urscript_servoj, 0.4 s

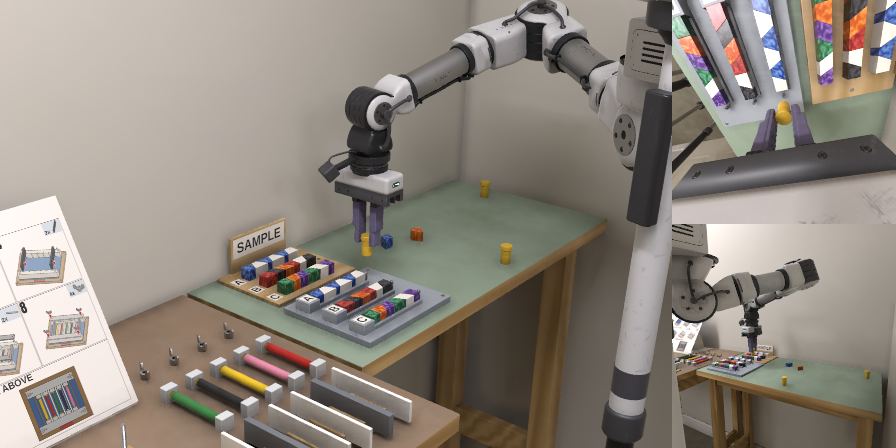R joints 22 106 -102 115 -80 73 -15, 610 245 93, 0 0 -100, 97 26 0, 21. Torso joints 627. Base. Camera -589 1162 701, 76 -54 -36, -57 -82 1
servoj([0.3859, 1.8480, -1.7833, 2.0134, -1.4021, 1.2693, -0.2600])
rq_move(207)
set_torso([0.627])
set_base([0.000, 0.000, 0.0000])

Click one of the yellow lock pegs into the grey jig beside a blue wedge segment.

servoj([0.3848, 1.8426, -1.7907, 2.0165, -1.4119, 1.2625, -0.2559])
rq_move(213)
set_base([0.000, 0.000, -0.0001])
